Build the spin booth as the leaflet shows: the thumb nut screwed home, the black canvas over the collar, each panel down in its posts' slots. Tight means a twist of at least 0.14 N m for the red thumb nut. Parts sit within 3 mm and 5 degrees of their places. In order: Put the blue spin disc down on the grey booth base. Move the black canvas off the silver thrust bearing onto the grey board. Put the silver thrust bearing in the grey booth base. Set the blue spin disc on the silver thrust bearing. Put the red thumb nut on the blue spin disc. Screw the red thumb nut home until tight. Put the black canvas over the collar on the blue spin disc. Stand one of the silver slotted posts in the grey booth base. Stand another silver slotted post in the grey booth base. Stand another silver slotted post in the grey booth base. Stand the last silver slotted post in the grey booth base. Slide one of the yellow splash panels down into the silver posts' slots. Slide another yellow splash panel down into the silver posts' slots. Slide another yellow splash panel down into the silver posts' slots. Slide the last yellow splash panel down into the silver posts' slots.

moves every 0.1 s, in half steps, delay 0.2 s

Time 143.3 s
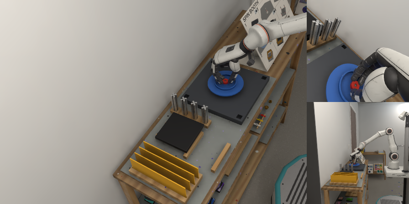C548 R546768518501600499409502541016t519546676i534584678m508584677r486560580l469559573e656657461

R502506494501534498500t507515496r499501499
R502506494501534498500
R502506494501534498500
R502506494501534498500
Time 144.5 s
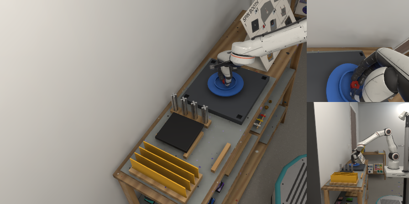C548 R546768518500600499495501600016t520547676i534585678m508585678r485561579l469559572e646659459

R496506499499600496500
R498506499499600498500
R498506499499600498500
R498506501499602498500
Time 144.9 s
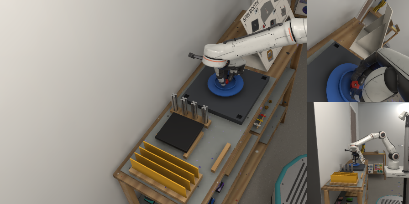C548 R546768518500600500564500577016t521547676i534585678m508585678r485561579l469559572e625669463

R499508502499598498500
R499508502496562499500
R500508500496524499500t501513496
hold
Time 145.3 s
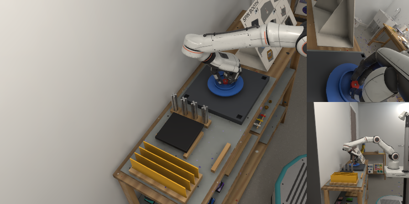C548 R545768518501600501599499515016t521548676i534586678m508585678r485561579l469559572e609684472

hold
R502504501t502510497i499492498m500494498
R502502501t501504499i499497499m500498499
Rt500499500i500501500m500501500
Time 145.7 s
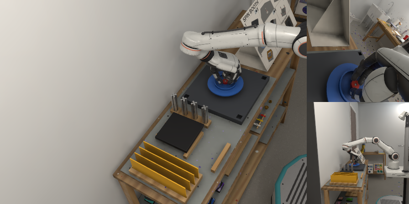C548 R545768518501600500599499511016t521548676i534586678m508585678r485561579l469559572e607686474

Ri500502500m500501500
Rt500498500i500502500m500502500
Rt500497500i500502500m500502500
Rt500494500i500505500m500505500r500499501l500499501
R504502499500494500500t501490501i499508500m500508500r500498506l501498505
R504500499499458502500t501489501i499509500m501508499r500498505l501498504
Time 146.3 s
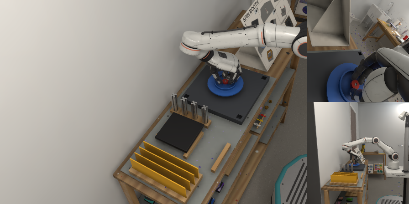C548 R545768518502600499599498511021t521546676i534589678m508589678r485561579l469559572e607687475

R502500499499418502500t501490501i499507500m501506499r500498509l501498507
R503500497500400500500t500492501m501502500r500500506l500499505
R503500497500396500500t499497500r500499508l501499507
R505500497499398502500t499505499i501500500
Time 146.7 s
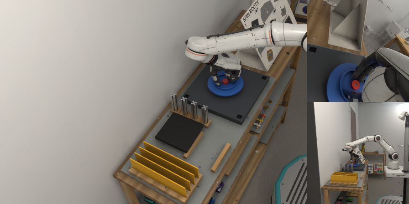C548 R545768518501600499587499550039t522536676i533597678m509597677r486558588l469556579e612680470

R505500497499400502500t500514497i500496499m499496498r500500499l501500500
R505500497501404502500t501523495i499491498m499492497r500500496l501501496
R505500497501404504500t502524493i499489497m499490496r500500496
R507498498499410504500t501515496i499493499m500494498r500500496l501501496
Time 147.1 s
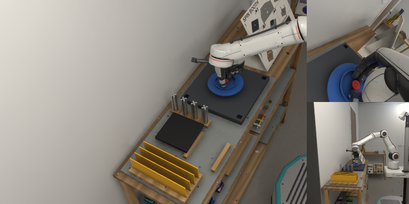C548 R545768518503600499527501596030t522544675i533595677m509595677r486558592l469556583e630666462

R508496502499418504500t500510498i500498501m500497500r500501496l501501497
R505496503501422504500t498501500i500502501m501500501r500501496l501501497
R503498503501432504500t497494502i501505502m501504502r500501496l500501497
R503498503499450504500t497492501i501506501r500501496l500501497
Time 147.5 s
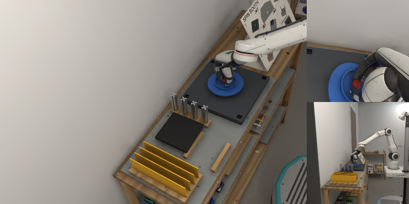C548 R546768517503600499462502592018t524550674i532589677m508591676r486558586l470558578e648658459

R503498503499462504500t498493501i501505501m500504501r500501498l500500499
R504498501499466502500t500493501i501502500m500501500r500500503l501498503
R504498501499468502500t500496501r500499506l501498505
R503500503499466502500i500499500m500499500r500499506l501498506
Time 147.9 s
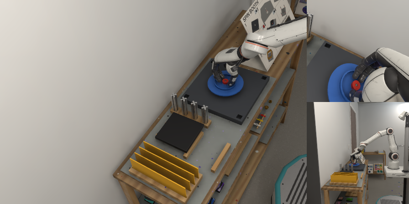C548 R546768517502600499431502572031t521543675i533594678m509595677r486559583l469558575e655657459

R503500503499466502500t500499501i500500501m500500501l500499503
R504498501499468502500r500500503l500500502
R502500501498468501500t500499500r500500503l500500503
R502500501498468501500r500500503
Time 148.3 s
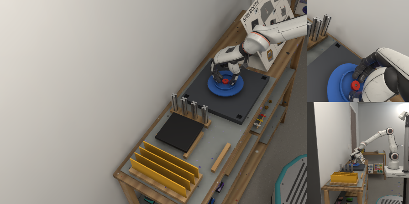C548 R546768518502600500415502552034t521539677i534594678m509595678r486558589l470556581e657656460

R503500503498468501500r500500503
R504500501499468502500i500501500r500499502l500500501
R502500501499468502500
R502500501498464499500
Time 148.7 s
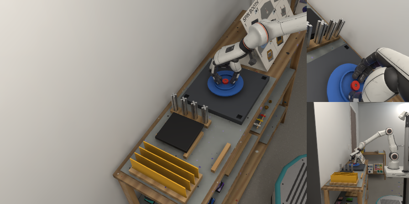C548 R546768518502600500405502530035t521538677i534594678m509595678r486558593l470556584e656657462

R501500502498456499500
R501500502498448501500
R502500501498446501500l501500500
R502500501498438499500i500500499
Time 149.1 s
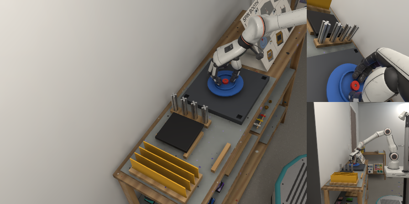C548 R546768518502600500400502499035t521538677i534595678m509595678r486557594l469556584e653658466

R502500501496426499500
R501500502496414499500
R501500502496406499500
R501500502497404497500i500500501
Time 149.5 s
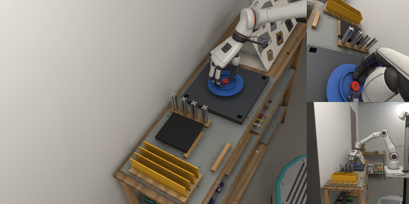C548 R546768518501600500414501449035t521538677i534595677m509595678r486557594l470556584e645662474

R501500502497404497500
R502500501497406497500
R500500500497428495500
R500500500500466494500
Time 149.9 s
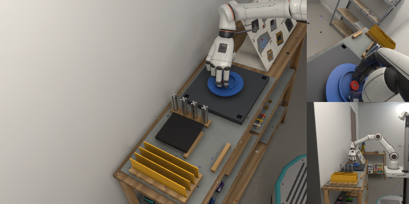C548 R546768519499600500470500405035t521538677i534595678m509595678r486557594l470556584e630674487

hold
hold
hold
hold
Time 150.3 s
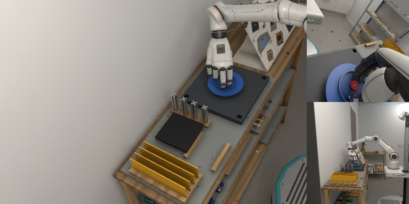C548 R545768519501600500493500400035t521538677i534595678m509595678r486557594l470556584e622681490

R502504499t500502500i500496500m500497500
R502508499t500505500i500494500m500495500
Ri500494500m500495500
R504508501500498500500t500505500i500493500m500495500
Rt500505500i500493500m500495500
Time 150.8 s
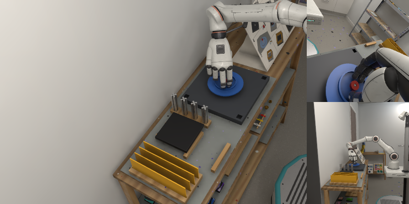C548 R545768518502600500493500400032t521539677i534592679m509592678r486557594l470556584e621681490

R504510501500506500500t500505500i500493500m500495500
R504510501500538500500t500506500i500492499m500494500
R506510502500572500500t500506500i499497499m500494500
R506510502502590501500t501503499i499496498m500499499
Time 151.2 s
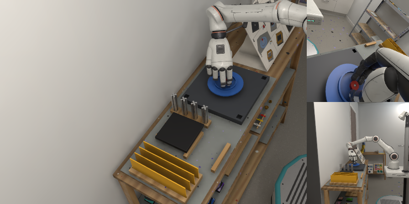C548 R545768518502600499491499400022t521543677i534586679m509586678r486557594l470556584e622681490

R506510502501596502500t503508498i498494498m500497498r500500498l500500499
R506510500501600502500t504513496i498490497m500495497r500500496l500500496
R506508500501598502500t505517495i498490497m499493497r500500496l501500496
R506508500503592503500r500500496l501501496
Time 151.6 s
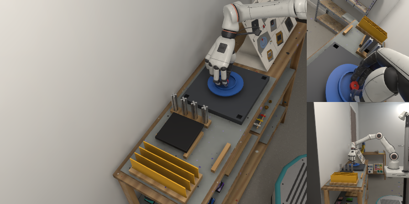C548 R545768518503600499436501423018t519544677i534584678m509584678r486557594l470556584e635669484

R507508498503576503500r500500496l501501496
R505508497504562501500r500500496
R505508497504556501500r500501496l500501497
R505508497504554499500r500501496l500501497
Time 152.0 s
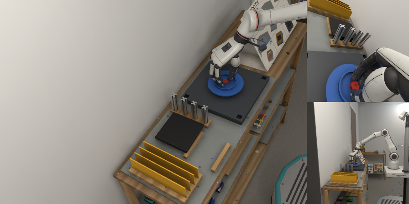C548 R546768518502600498402501479016t519546676i535583678m508583677r486557588l470557579e648660471

R505508497502544499500
R505508497502536499500r499501496l500501497
R505508497502532499500
R505510495502532499500
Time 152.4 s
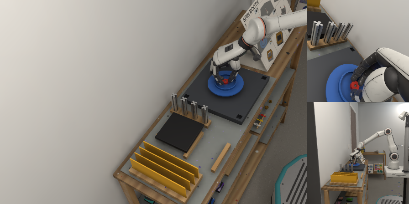C548 R546768518501600498402502518016t519546676i535583678m508583677r486557583l470558575e654658464

R503510495502532499500t506516496r500502499l500501499
R503510495501532498500
R503510495501532498500
R503510495501532498500r499502499
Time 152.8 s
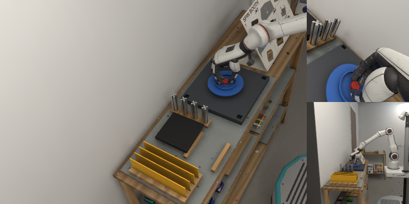C548 R546768518501600499409501541016t518546676i535583678m508583678r486558581l469559573e656657461

R503510495501534498500
R503510495501534498500
R502510494501534496500
R502510494501534496500
